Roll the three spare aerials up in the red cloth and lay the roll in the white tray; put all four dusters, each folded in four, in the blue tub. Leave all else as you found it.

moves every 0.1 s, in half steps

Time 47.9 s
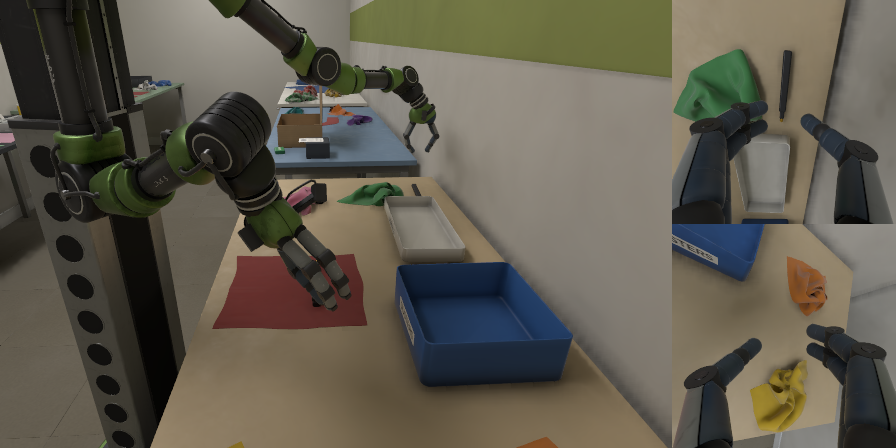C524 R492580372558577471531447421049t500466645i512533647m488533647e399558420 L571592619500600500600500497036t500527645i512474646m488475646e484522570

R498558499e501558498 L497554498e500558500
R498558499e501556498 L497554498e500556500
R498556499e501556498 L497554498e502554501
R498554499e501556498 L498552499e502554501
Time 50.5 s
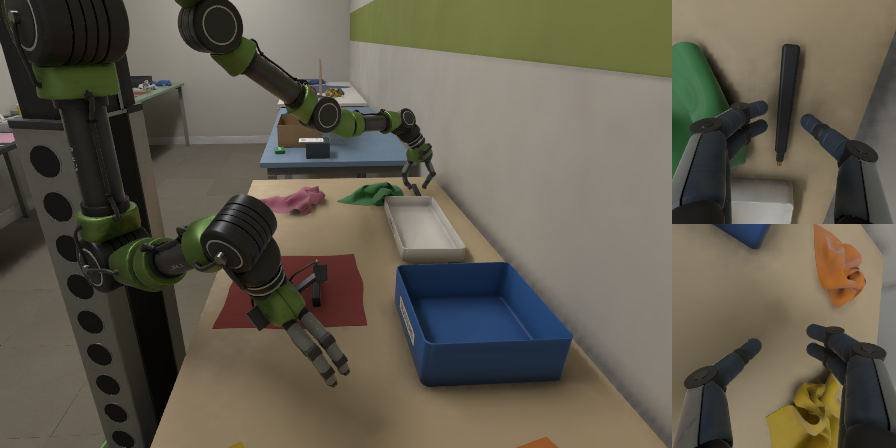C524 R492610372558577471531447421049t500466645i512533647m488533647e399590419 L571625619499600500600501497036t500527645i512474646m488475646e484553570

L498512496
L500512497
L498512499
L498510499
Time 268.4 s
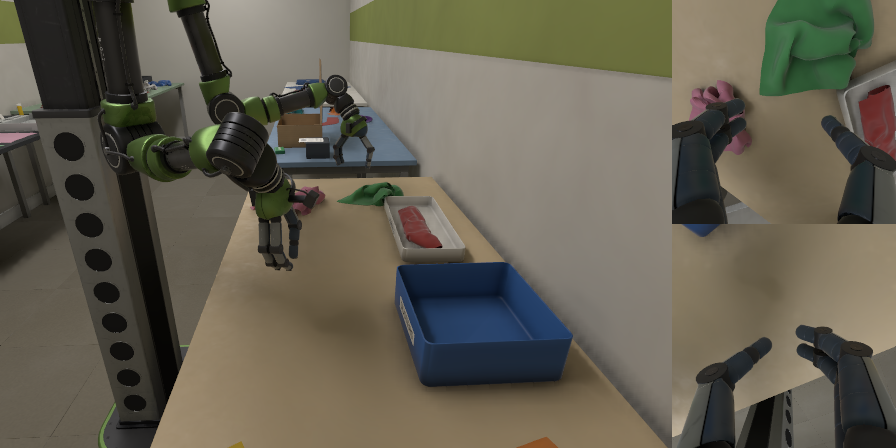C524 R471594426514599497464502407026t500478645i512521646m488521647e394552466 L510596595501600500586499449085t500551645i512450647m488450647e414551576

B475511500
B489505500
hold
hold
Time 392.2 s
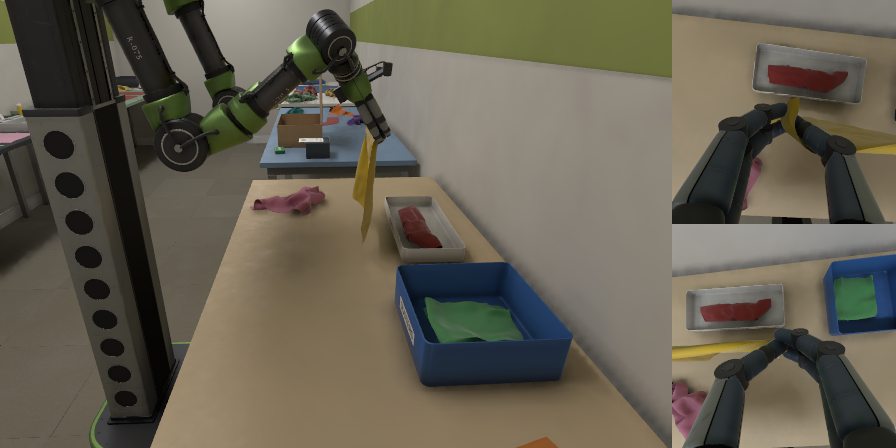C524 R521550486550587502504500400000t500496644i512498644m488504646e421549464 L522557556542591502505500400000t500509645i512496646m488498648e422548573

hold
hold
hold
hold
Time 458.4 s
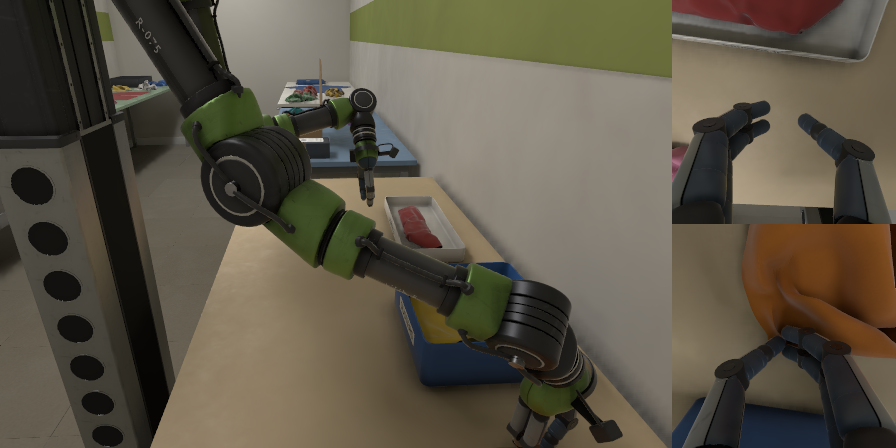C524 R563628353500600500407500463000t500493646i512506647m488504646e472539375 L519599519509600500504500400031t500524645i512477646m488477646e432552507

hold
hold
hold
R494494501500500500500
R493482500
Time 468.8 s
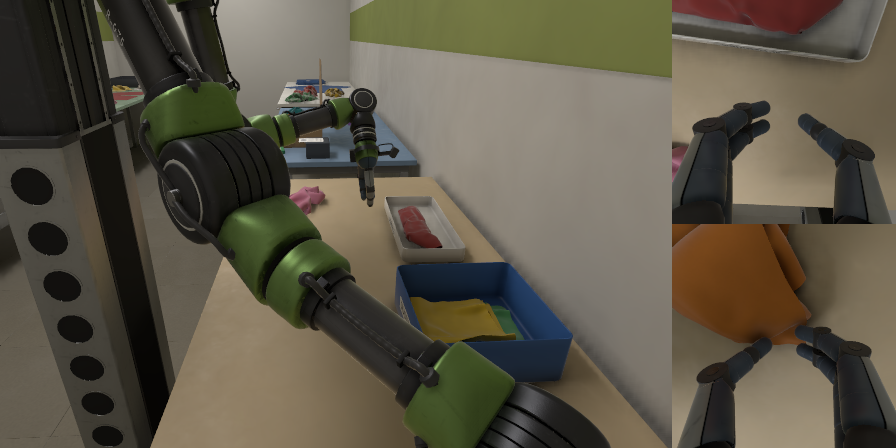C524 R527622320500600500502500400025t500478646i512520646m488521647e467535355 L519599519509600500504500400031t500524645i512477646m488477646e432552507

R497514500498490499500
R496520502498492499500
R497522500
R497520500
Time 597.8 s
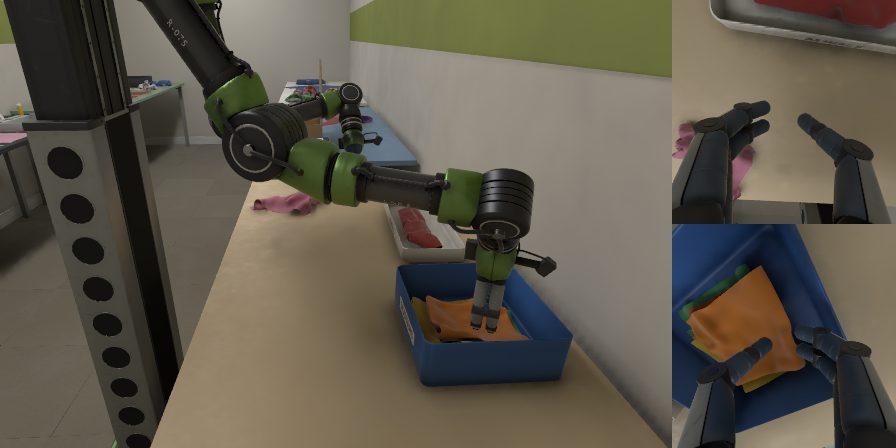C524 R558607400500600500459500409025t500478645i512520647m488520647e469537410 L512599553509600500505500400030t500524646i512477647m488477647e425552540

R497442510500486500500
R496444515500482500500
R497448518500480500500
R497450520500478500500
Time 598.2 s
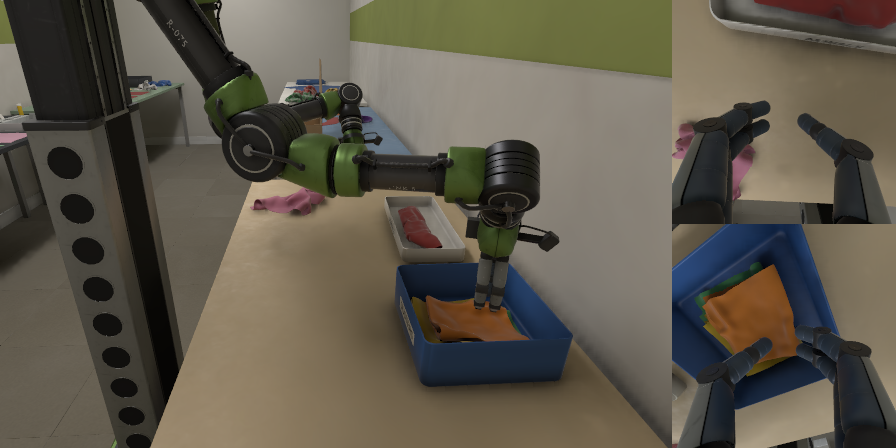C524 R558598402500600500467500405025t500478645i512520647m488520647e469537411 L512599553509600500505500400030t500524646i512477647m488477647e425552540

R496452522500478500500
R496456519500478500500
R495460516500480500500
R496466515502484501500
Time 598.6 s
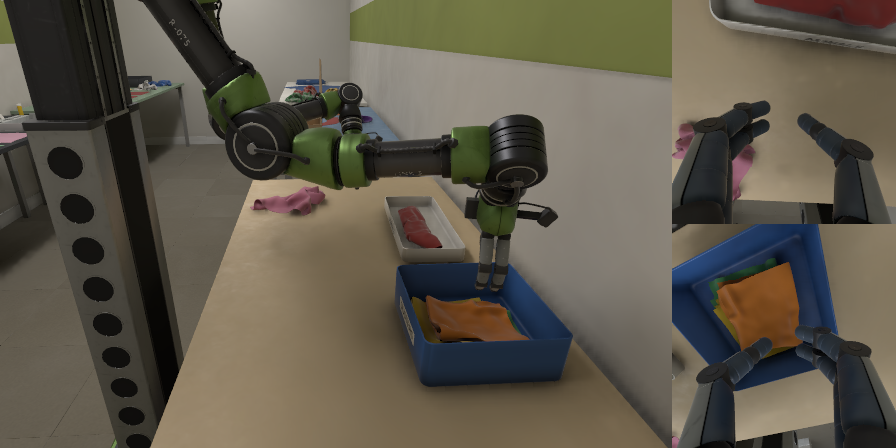C524 R558591405500600500479500402025t500478645i512520647m488520647e470537412 L512599553509600500505500400030t500524646i512477647m488477647e425552540

R496470512502486501500
R497478510500490500500
R497482508500492500500
hold
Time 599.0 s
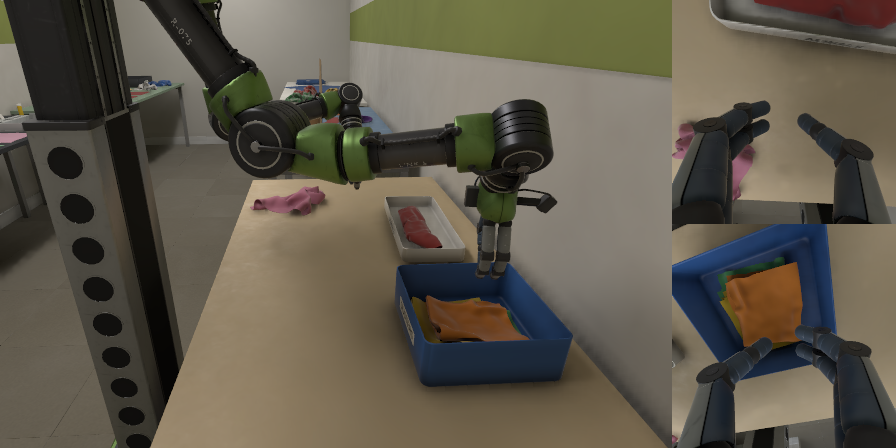C524 R557587407500600500486500401025t500478645i512520647m488520647e471536412 L512599553509600500505500400030t500524646i512477647m488477647e425552540

hold
hold
hold
B499502500
B495509500
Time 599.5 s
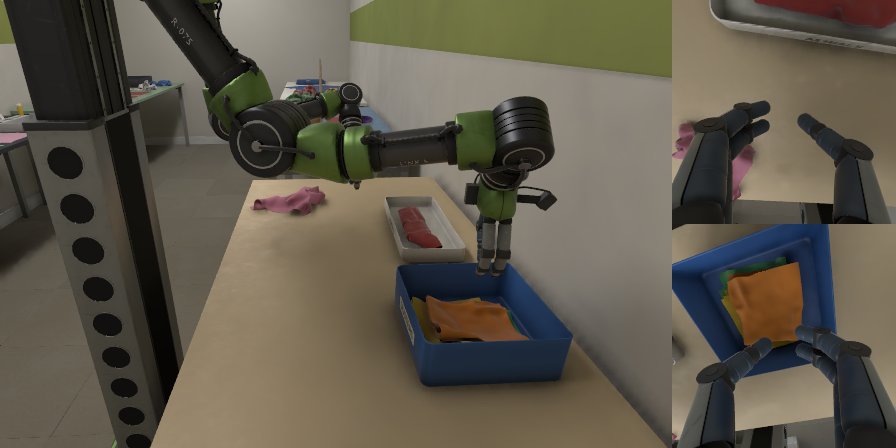C524 R557587407500600500487500401025t500478645i512520647m488520647e471536412 L512599554508600500505500400030t500524646i512477647m488477647e425552541

B490519500
B486530500
B482539500
B477546500
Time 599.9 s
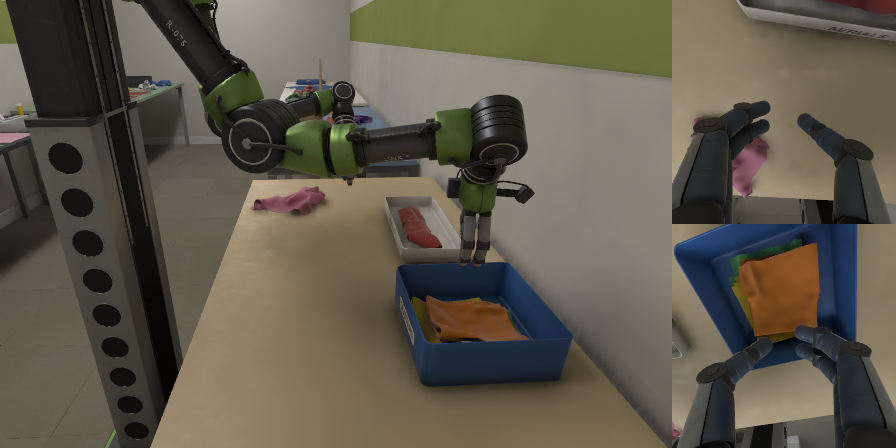C524 R551587418500600500487500401025t500478645i512520647m488520647e465536424 L506599565508600501505500400030t500524646i512477647m488477647e419552552

B474552500
B472556500
B471559499
B471559499
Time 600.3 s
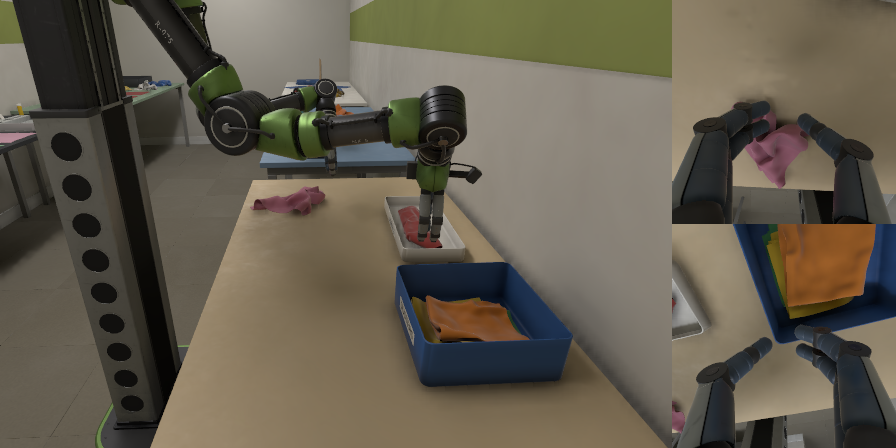C524 R538587442500600500487500401025t500478645i512520647m488520647e452536447 L492599588509600500505500400030t500524646i512477647m488477647e406552576

B472558500
B473555500
B475551500
B478545500
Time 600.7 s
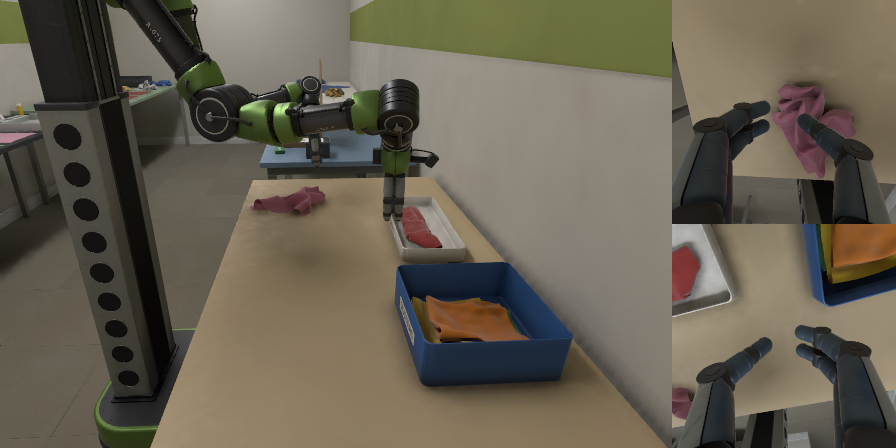C524 R525586466500600500487500401025t500478645i512520647m488520647e439536471 L480599613509600500504500400030t500524646i512477647m488477647e393552599

B482537500
B486528500
B491518500
B496508500
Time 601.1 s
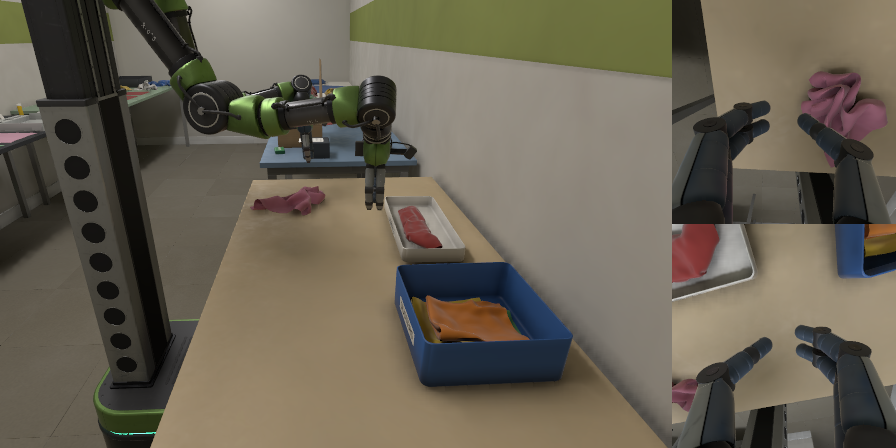C524 R518586479500600500487500401025t500478645i512520647m488520647e433536484 L473599626509600500505500400030t500524646i512477647m488477647e387552612

hold
hold
hold
hold
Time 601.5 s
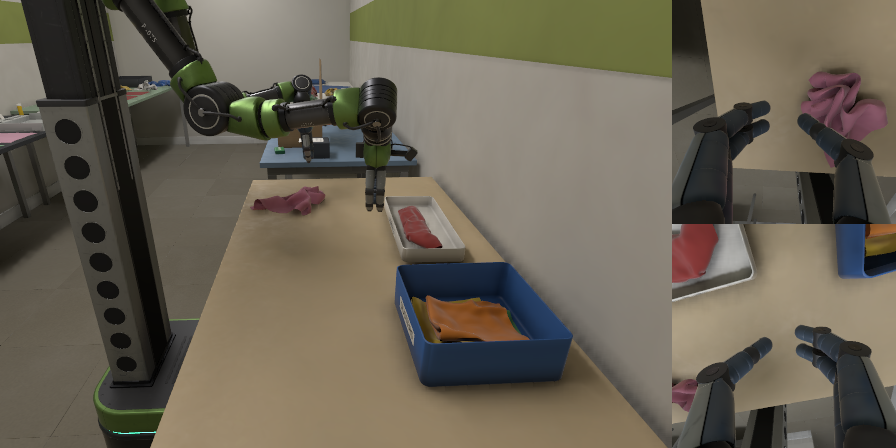C524 R519587478500600500487500401025t500478645i512520647m488520647e432536484 L473599625508600501504500400030t500524646i512477647m488477647e386552612

hold
hold
hold
hold
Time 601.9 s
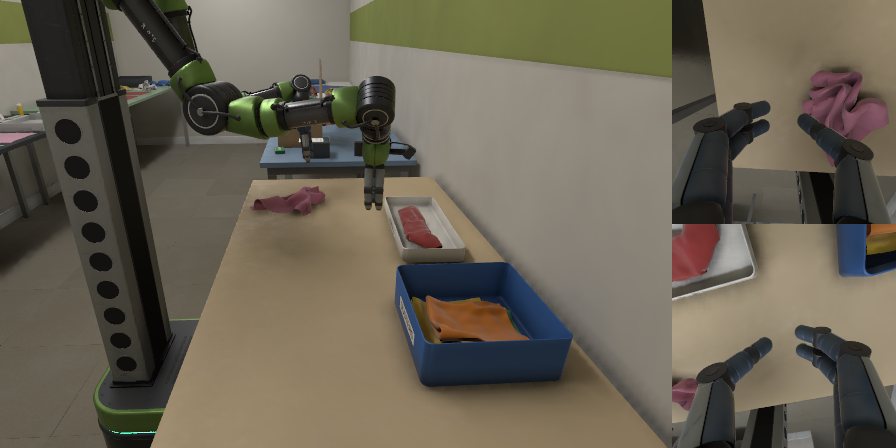C524 R518586479500600500487500401025t500478645i512520647m488520647e432536484 L472599626509600500505500400030t500524646i512477647m488477647e386552612

hold
hold
hold
hold
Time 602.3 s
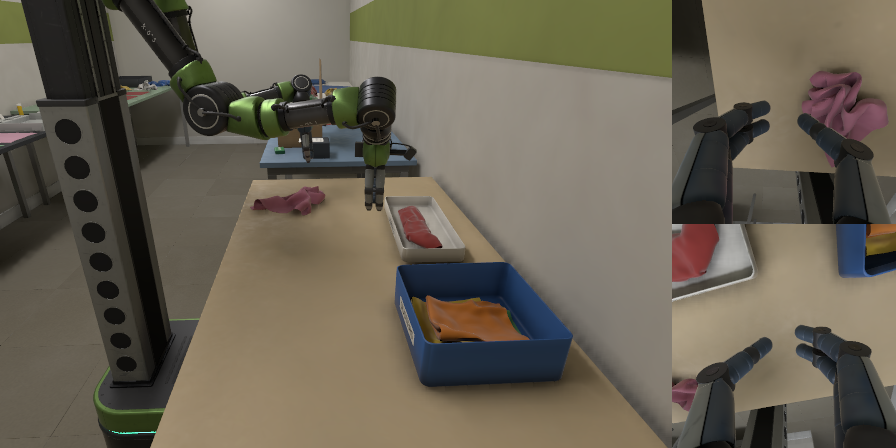C524 R518587479500600500487500401025t500478645i512520647m488520647e432536484 L473599625509600500504500400030t500524646i512477647m488477647e386552612

R493498510i500499500m500499500
R486500519t500508497i500494498m500494498
R476504535t500503500i500497500m500497500
R468504546t500508497i500494498m500494498
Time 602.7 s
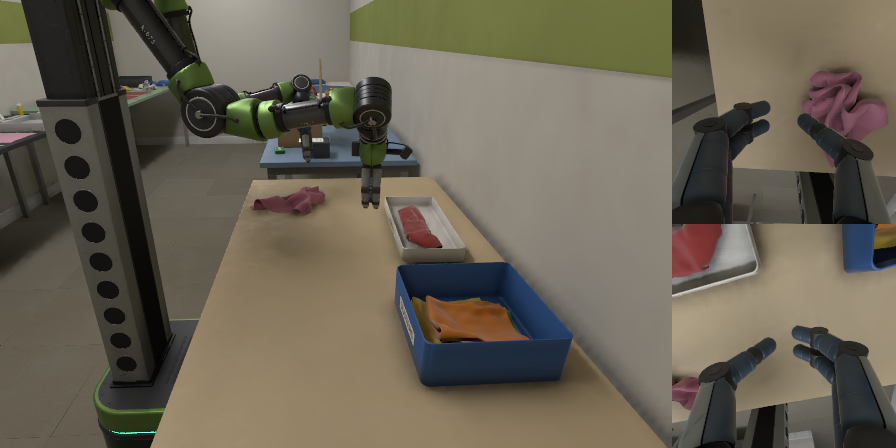C524 R516587482500600500487500401017t500483644i512517646m488517646e430537485 L473599625509600500504500400030t500524646i512477647m488477647e386552612

R459506562t500499502i500501501m500501501
R452508574t500506499i500495499m500495499
R446510585t500497502i500502501m500502501
R441510591t500497501
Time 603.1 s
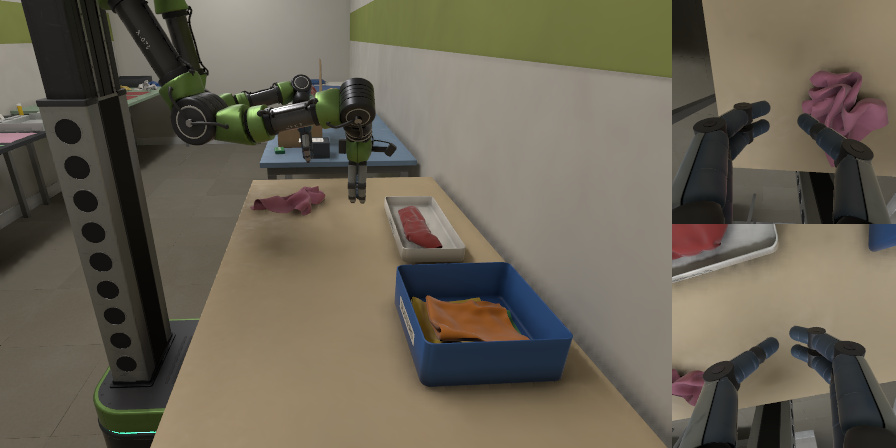C524 R508588494500600500487500401013t500485645i512515646m488515646e422542490 L473599625509600500504500400030t500524646i512477647m488477647e386552612

R438510596
R437510597
R437510597
R435512596
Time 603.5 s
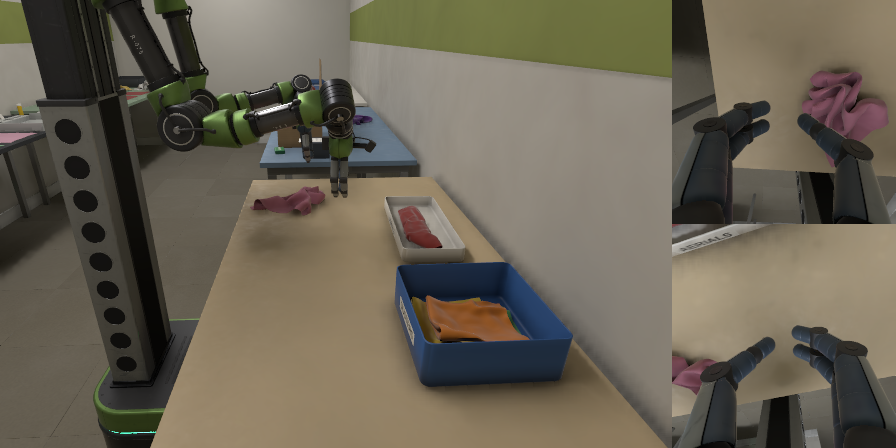C524 R499590510500600500487500401018t500482645i512517646m488517646e412547496 L473599625509600500504500400030t500524646i512477647m488477647e386552612

R436512595
R436512595
R438512596
R437512597
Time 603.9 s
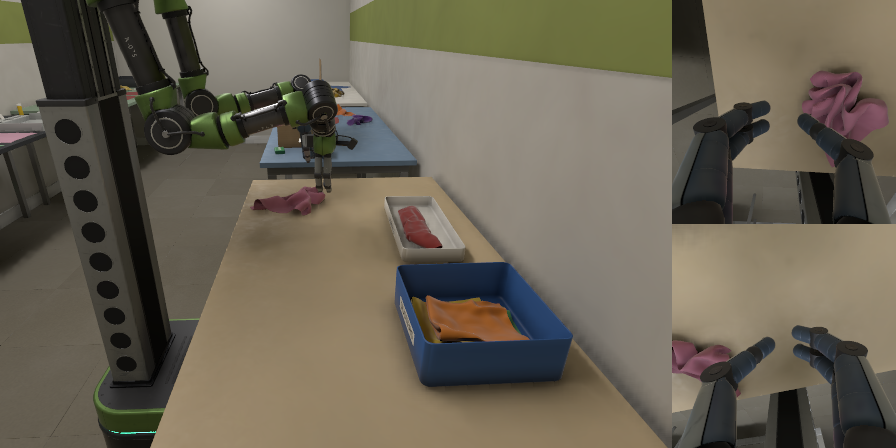C524 R488592526500600500487500401018t500481645i512517646m488517646e402550500 L473599625509600500504500400030t500524646i512477647m488477647e386552612

R435512596
R432512594
R430514590500504500500
R426516585500508500500
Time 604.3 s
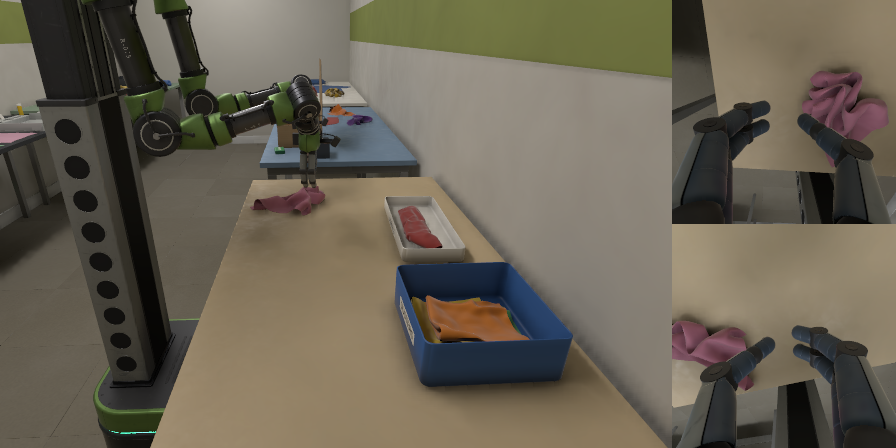C524 R478595542500600499485499401018t500481645i512517646m488517646e394552502 L473599625509600500504500400030t500524646i512477647m488477647e386552613

R423518582502510501500
R420520583502510501500
R419520581503510500500
R420520580501512498500
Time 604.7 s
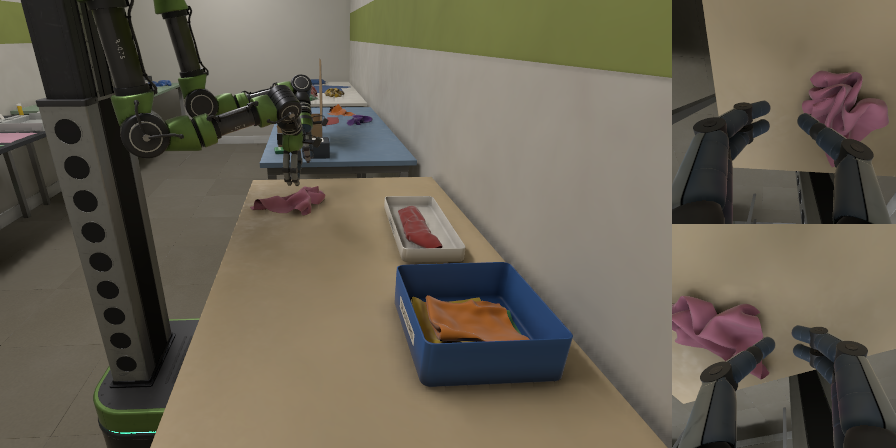C524 R465598556500600499480499402018t500481645i512517646m488517646e386553501 L473599625509600500504500400030t500524646i512477647m488477647e386552613

R420520580501512498500
R421520581502512501500
R419520581502510501500
R421520581502510501500
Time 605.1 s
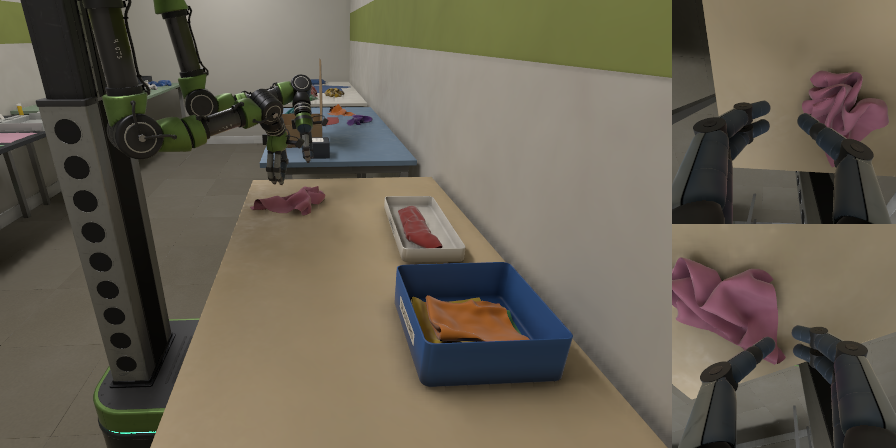C524 R452602569500600499473499404018t500481645i512517646m488517646e381553499 L473599625509600500504500400030t500524646i512477647m488477647e387552613

R420520580501510498500
R420522580501512498500
R421534575502512501500
R427546567502512501500
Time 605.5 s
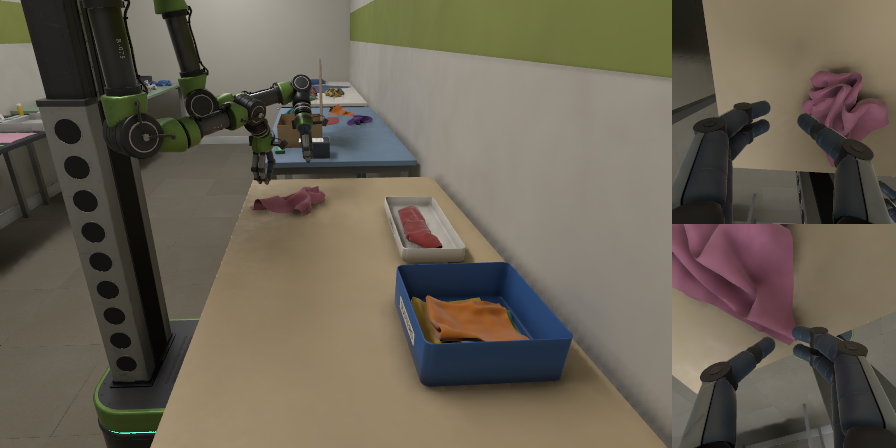C524 R439606582500600499467499406018t500481645i512517646m488517646e380553498 L473599625509600500504500400030t500524646i512477647m488477647e387552613

R437558553502512501500
R450564540503510500500
R468564523
R482560511
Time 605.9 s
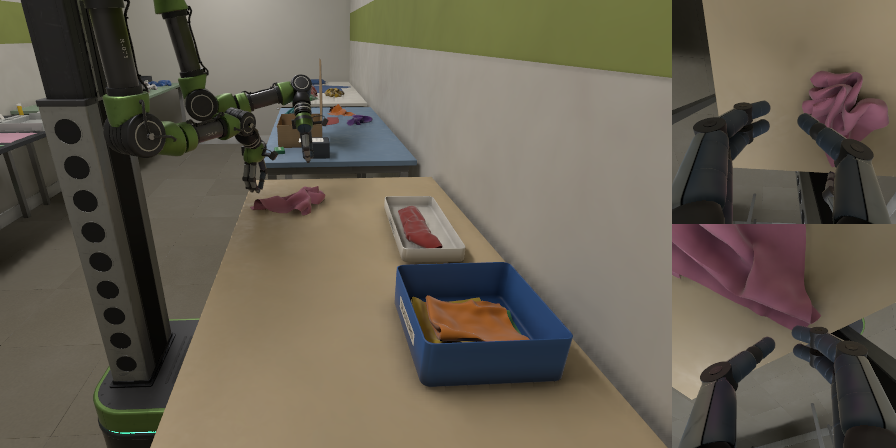C524 R432617589500600500462500407018t500481645i512517646m488517646e381553499 L473599625509600500504500400030t500524646i512477647m488477647e387552613

R490548503500502500500
R494538501
R497522500
hold
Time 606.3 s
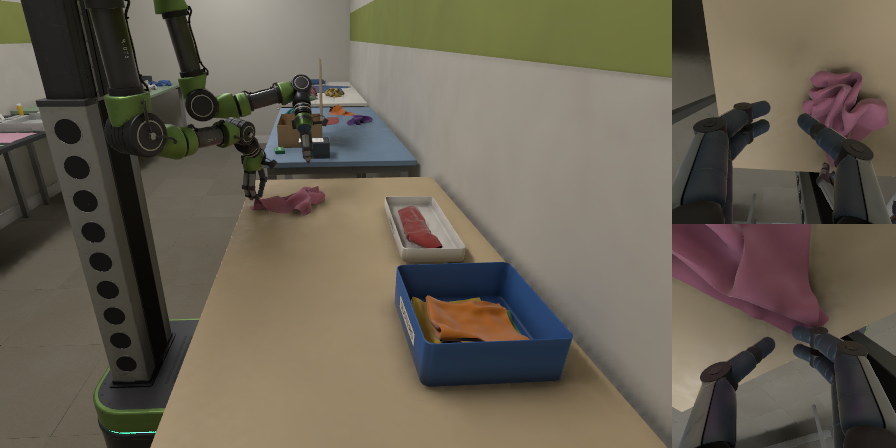C524 R431623589500600500461500408018t500481645i512517646m488517646e381553500 L473599625509600500504500400030t500524646i512477647m488477647e387552613

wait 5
R500500497
hold
hold
hold
R500502497
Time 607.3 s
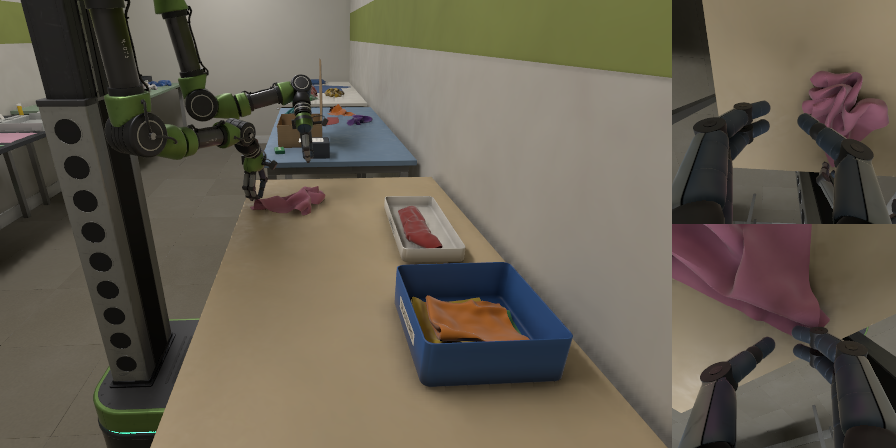C524 R432623589500600500462500408018t500481645i512517646m488517646e381553500 L473599625509600500504500400030t500524646i512477647m488477647e387552613

R500504497
R501510496
R501512496
R502514491
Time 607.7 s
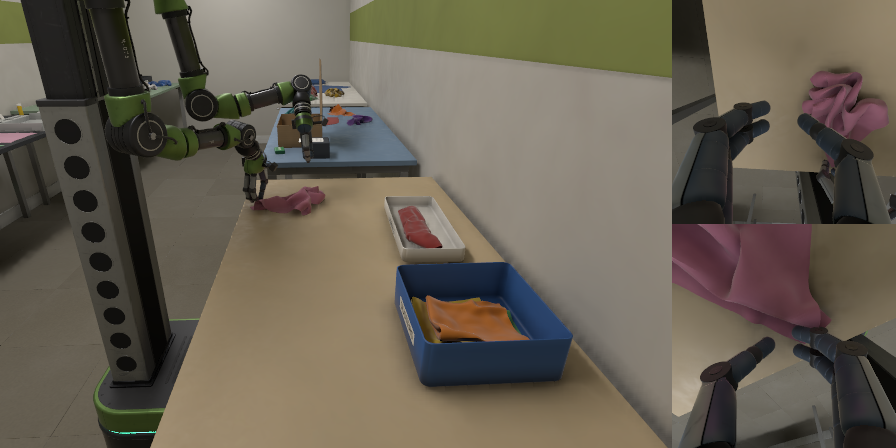C524 R432625589500600500462500408018t500481645i512517646m488517646e381553500 L473599625509600500504500400030t500524646i512477647m488477647e387552613

R505512486
R508510483
R510506483
R509504484
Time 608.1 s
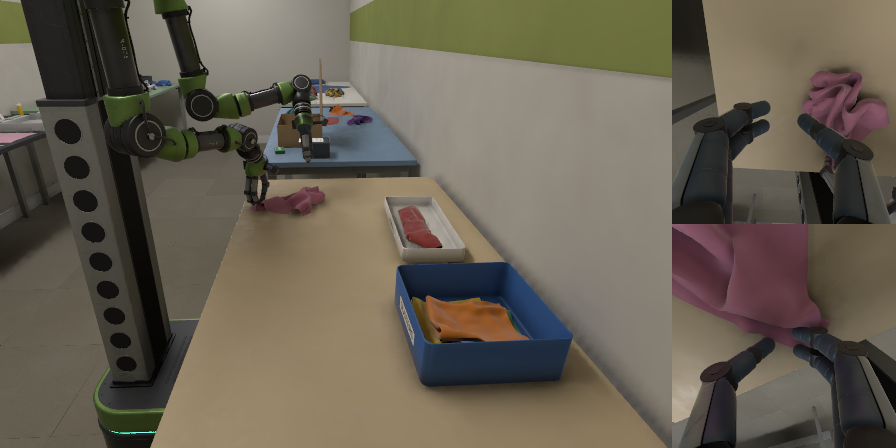C524 R433626586500600500462500408018t500481645i512517646m488517646e381553499 L473599625509600500504500400030t500524646i512477647m488477647e387552613

R506502485
R505502486
R503500490
R502500494
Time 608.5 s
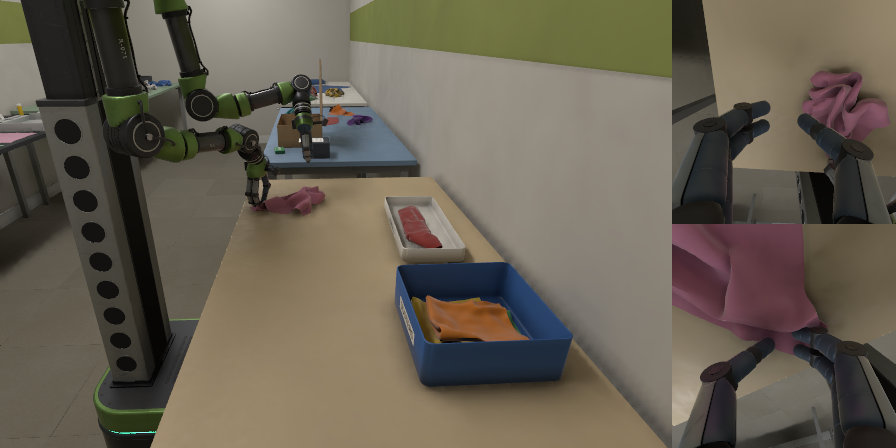C524 R434627585500600500461500408018t500481645i512517646m488517646e380553498 L473599625509600500504500400030t500524646i512477647m488477647e387552613

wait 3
R498500499
R498502499
R498504499
R498506499
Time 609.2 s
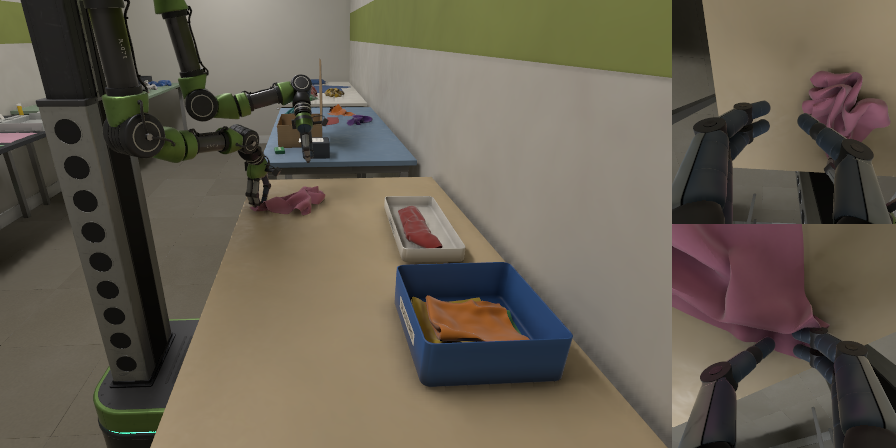C524 R435627584500600500462500408018t500481645i512517646m488517646e380553498 L473599625509600500504500400030t500524646i512477647m488477647e387552613

R498506499
R498506499
R497506498
hold
hold
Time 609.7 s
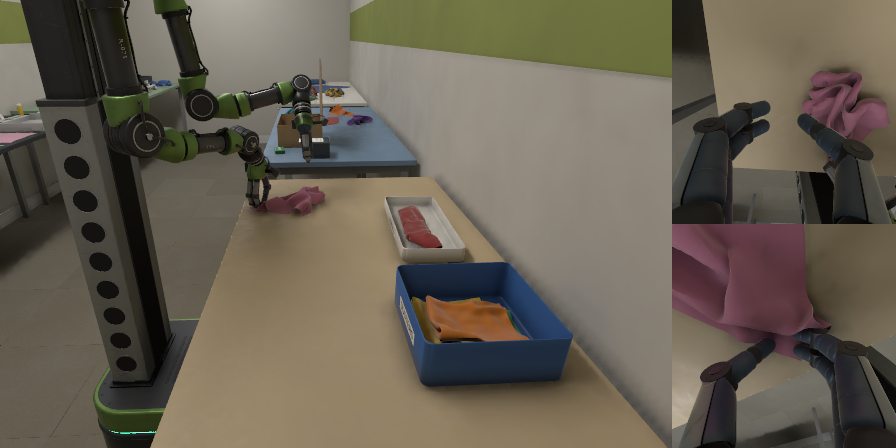C524 R435628585500600500462500408018t500482645i512517646m488517646e381553499 L473599625509600500504500400030t500524646i512477647m488477647e387552613

hold
R498504499t500504500i500496500m500496500
hold
R499504502t500504500i500496500
R500504503t500504500i500496500m500496500
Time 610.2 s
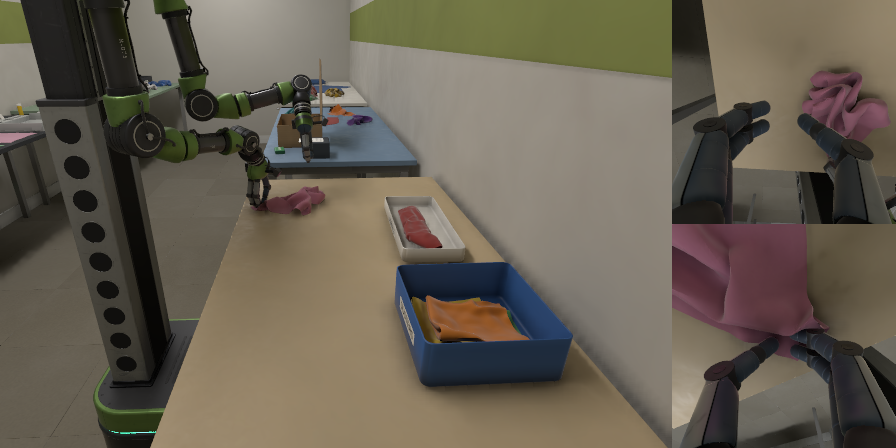C524 R435628585500600500462500408010t500486645i512513646m488514646e381553499 L473599625509600500504500400030t500524646i512477647m488477647e387552613

R500504503i500496500m500496500
R499504504t500503501i500496501
R500504503t500503501i500496501m500496501
R499504502t500503500i500495500
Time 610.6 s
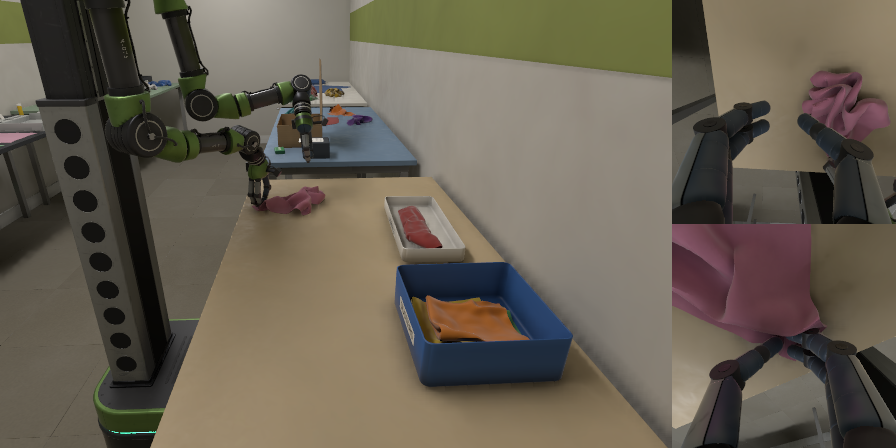C524 R435628586500600500462500408002t500490645i512509647m488510647e381553500 L473599625509600500504500400030t500524646i512477647m488477647e387552613

Rt500504500i500495500m500496500
Rt500504500i500494500m500495500
Rt500504500i500495500m500495500
Rt500504500i500495500m500496500
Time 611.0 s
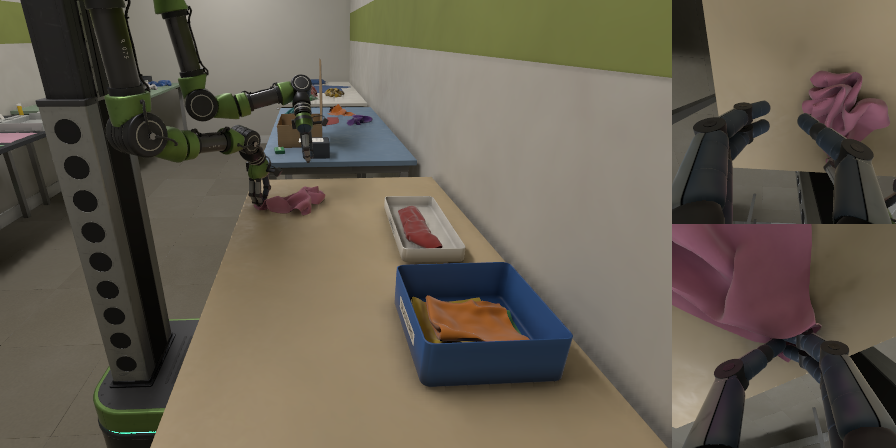C524 R435628586500600500462500408000t500494646i512503647m488505647e382553500 L473599625509600500504500400030t500524646i512477647m488477647e387552613

Rt500505500m500495500
Rt500503500i500498500m500497500
Rt500511494i500490495m500490495
Rt500521487i500481490m500482490
Rt500528481i500476486m500476486
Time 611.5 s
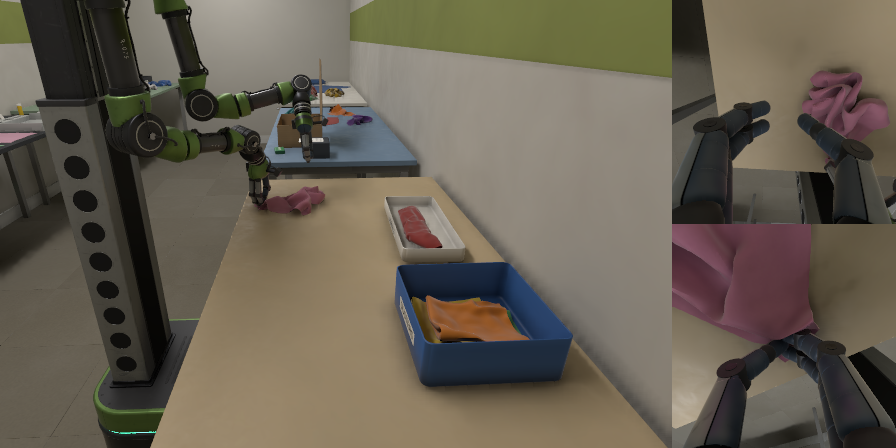C524 R435628586500600500462500408000t500497644i512501646m488503646e382553500 L473599625509600500504500400030t500524646i512477647m488477647e387552613

Rt500526483
Rm500479488
Rt500521486i500481489
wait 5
R498494499
R500486497500498500500
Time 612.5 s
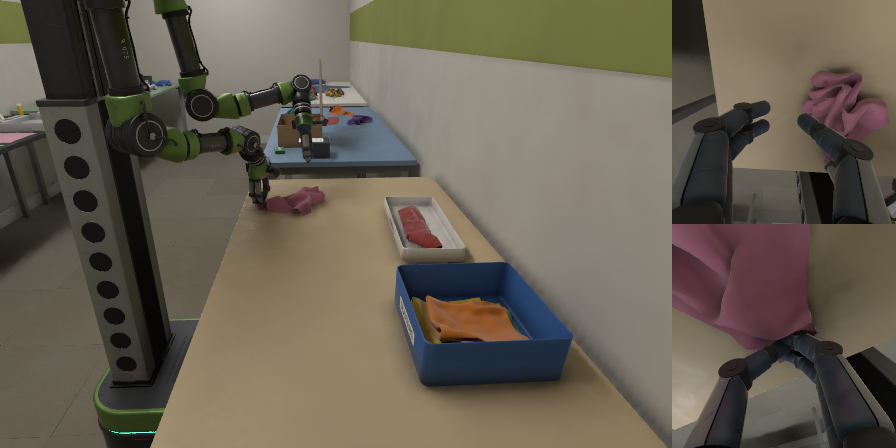C524 R435628586500600500462500408000t500500643i512498645m488500645e381553500 L473599625509600500504500400030t500524646i512477647m488477647e387552613

R498476496
R498464496
R498452496500496500500
R499444492
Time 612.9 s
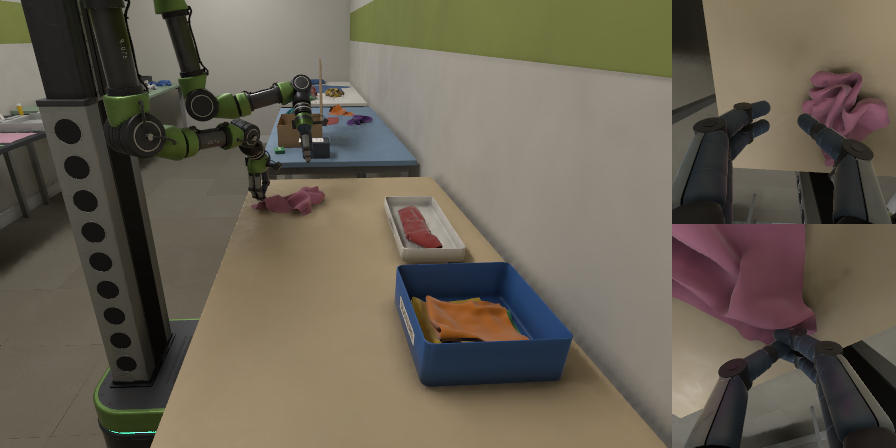C524 R435622585500600500463500407000t500500643i512498645m488500645e381553499 L473599625509600500504500400030t500524646i512477647m488477647e387552613

R501438488501494498500
R504436481500492497500
R508436473499490494500
R511438466498490493500
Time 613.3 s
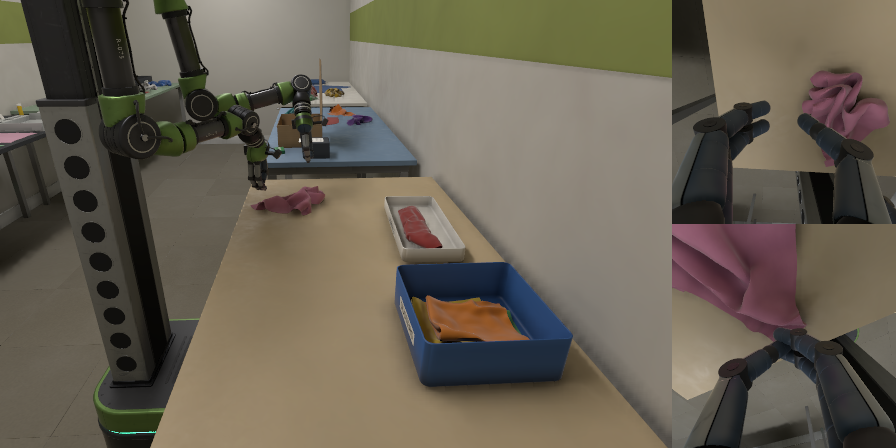C524 R436612582502600500467500405000t500500643i512497645m488500645e379553496 L473599625509600500504500400030t500524646i512477647m488477647e387552613

R513440460498490493500t500496502i500504501m500503501
R514442458499490492500t500495502i500506501m500504501
R515442456499488492500m500503501
R514442455499488492500t500500499i500501499m500499499
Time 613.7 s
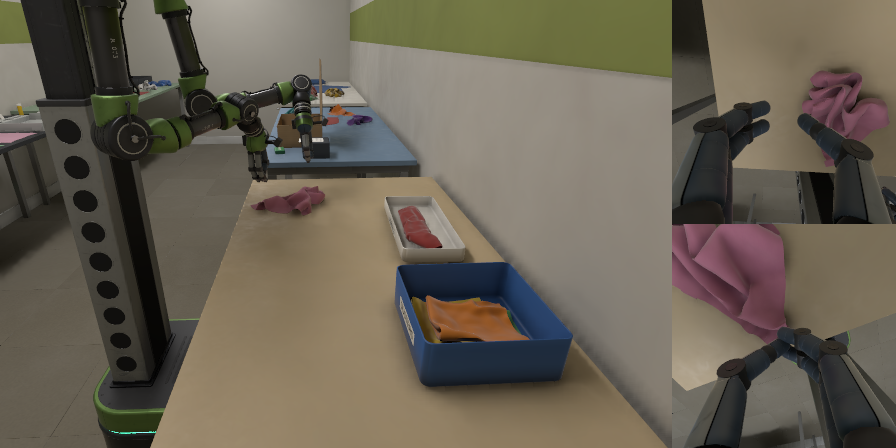C524 R439602575506600499473501404000t500498643i512502646m488503646e376552493 L473599625509600500504500400030t500524646i512477647m488477647e387552613

R515444454497488490500t500498500i500502500m500500499
R516446452497488490500m500501500
R520452450497490490500m500501500
R523456447497490490500i500502501
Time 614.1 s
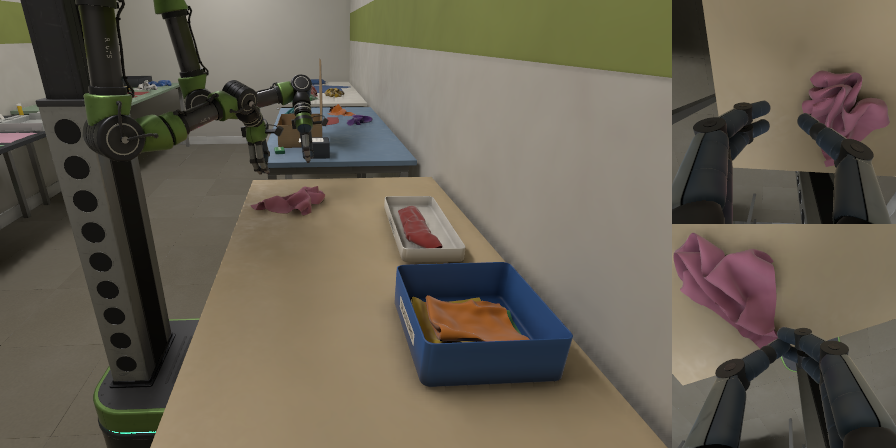C524 R442594568512599499479501402000t500498643i512502645m488504646e373552490 L473599625509600500504500400030t500524646i512477647m488477647e387552613

R524460445497490490500t500497501i500503501
R523462442497490490500
R526464442498490489500
R525464444498490489500t500497501i500503501
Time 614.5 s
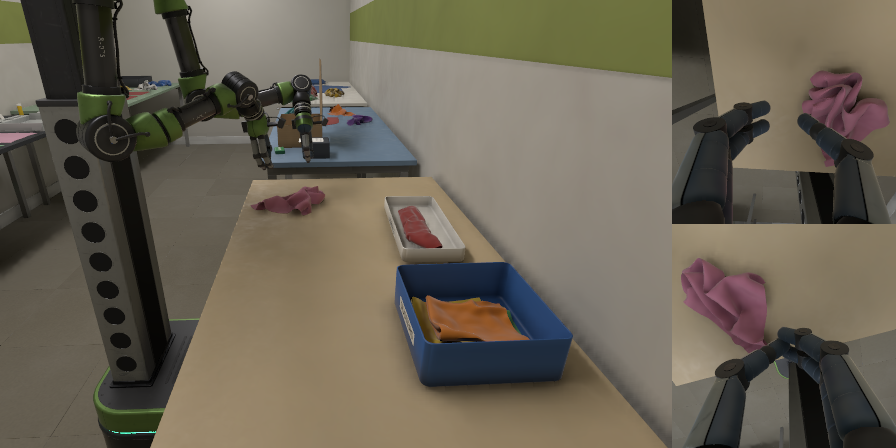C524 R447587559518598499485501401000t500498643i512502645m488504646e369552489 L473599625509600500504500400030t500524646i512477647m488477647e387552613

R523468447497490490500t500496501i500504501
R521470453499490492500m500501501
R518474459498492493500
R515478466498494493500t500496501
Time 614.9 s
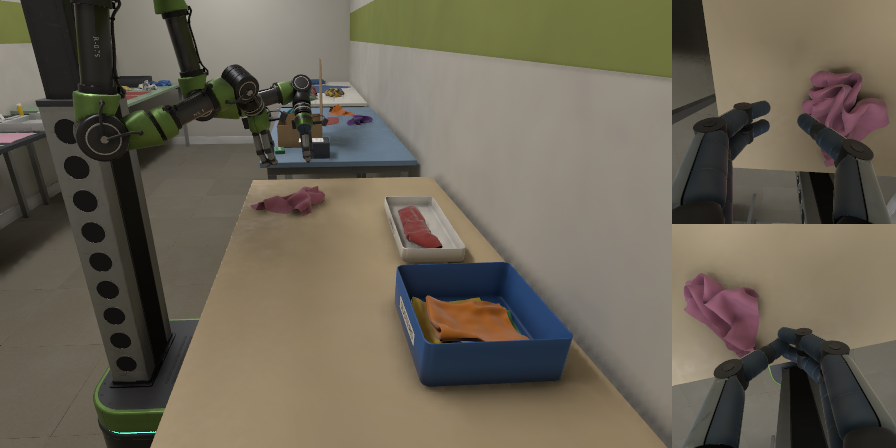C524 R451583551522598499491501400000t500497642i512502645m488503646e366551489 L473599625509600500504500400030t500524646i512477647m488477647e387552613

R510484473
R507488480498498496500i500505502
R502492487500498497500
hold
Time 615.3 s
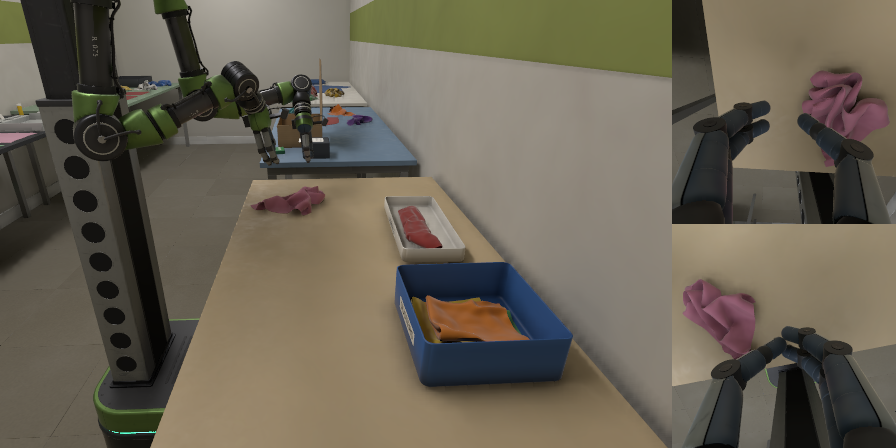C524 R452581548524597499492501400000t500494643i512506647m488504646e366551490 L473599625509600500504500400030t500524646i512477647m488477647e387552613

Rt500503498i500496498m500498498
Rt500513492i500487494m500489494
Rt500521486i500480489m500482490
Rt500518488i500483491m500485491
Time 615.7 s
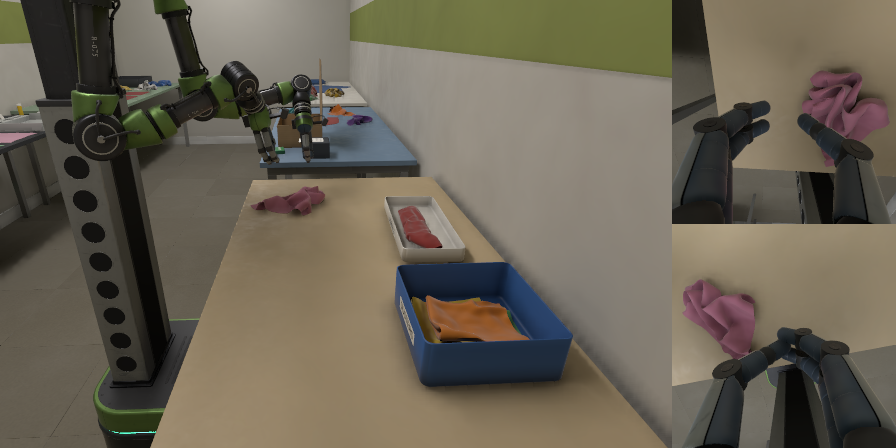C524 R452581548524597499492501400000t500500639i512501644m488501644e365551490 L473599625509600500504500400030t500524646i512477647m488477647e387552613

R498502503t500512492i500489494m500490494
R496506509500502503500t500495500i500504500m500505500
R493514520502504504500t500477504i500520503m500521503
R489520532501506506500t500471505i500524503m500525504
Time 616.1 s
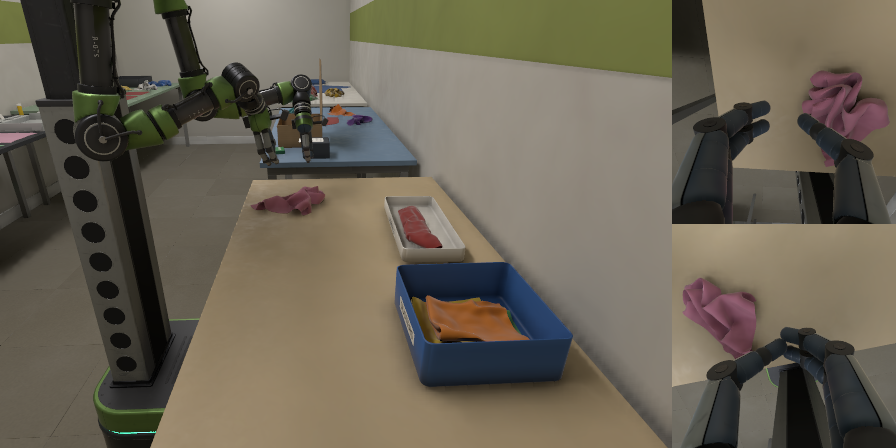C524 R452582550523597499491501400004t500489641i512510645m488510645e366551490 L473599625509600500504500400030t500524646i512477647m488477647e387552613

R485528544502506507500t500477505i500521503m500521503
R482536554501508508500t500489502i500511501m500510501
R477544563502510511500t500498501i500504500
R474548571503512512500t500501501i500501500
